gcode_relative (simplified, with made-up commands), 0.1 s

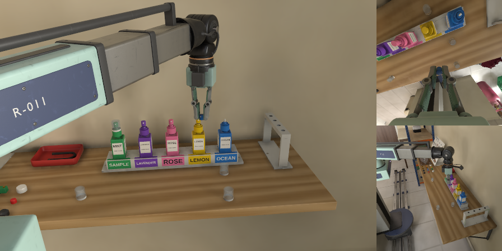R 611 -400 208, -1 1 -100, -32 -95 0, 13. Camera -198 -315 530, 91 -5 -40, -7 -100 -3

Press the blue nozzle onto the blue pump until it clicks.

G91 G1 X16.9 Y-16.1 Z-2.9 A-0.2 B-0.2 C5.6 S0.0
